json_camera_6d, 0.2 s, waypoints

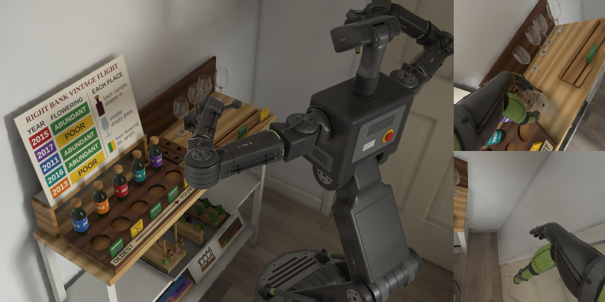R 463 -406 1940, -4 76 65, -35 -62 70, 96, tips 15 -12 123, 21 106 124, 4 106 125, -13 107 122, -28 104 102. L -91 -51 1782, -4 75 66, 46 60 -66, 49, tips 15 -13 124, 24 -77 125, 6 -78 125, -10 -40 66, -21 -39 59. Base. Camera 1256, 4 -76 -65
{"right": {"position": [0.463, -0.406, 1.940], "rotation": [-0.936, 0.197, -0.292, -0.350, -0.617, 0.705], "gripper": 0.096, "thumb": [0.015, -0.012, 0.123], "index": [0.021, 0.106, 0.124], "middle": [0.004, 0.106, 0.125], "ring": [-0.013, 0.107, 0.122], "little": [-0.028, 0.104, 0.102]}, "left": {"position": [-0.091, -0.051, 1.782], "rotation": [0.886, -0.276, 0.373, 0.462, 0.596, -0.656], "gripper": 0.049, "thumb": [0.015, -0.013, 0.124], "index": [0.024, -0.077, 0.125], "middle": [0.006, -0.078, 0.125], "ring": [-0.010, -0.040, 0.066], "little": [-0.021, -0.039, 0.059]}, "base": [0.000, 0.000, 0.000]}

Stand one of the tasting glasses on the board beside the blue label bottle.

{"right": {"position": [0.462, -0.406, 1.940], "rotation": [-0.936, 0.198, -0.291, -0.350, -0.617, 0.705], "gripper": 0.096, "thumb": [0.015, -0.012, 0.123], "index": [0.021, 0.106, 0.124], "middle": [0.004, 0.106, 0.125], "ring": [-0.013, 0.107, 0.122], "little": [-0.028, 0.104, 0.102]}, "left": {"position": [-0.091, -0.050, 1.782], "rotation": [0.886, -0.276, 0.373, 0.463, 0.595, -0.657], "gripper": 0.033, "thumb": [0.015, -0.018, 0.125], "index": [0.023, -0.076, 0.125], "middle": [0.006, -0.076, 0.125], "ring": [-0.010, -0.040, 0.066], "little": [-0.022, -0.039, 0.060]}, "base": [0.000, 0.000, 0.000]}
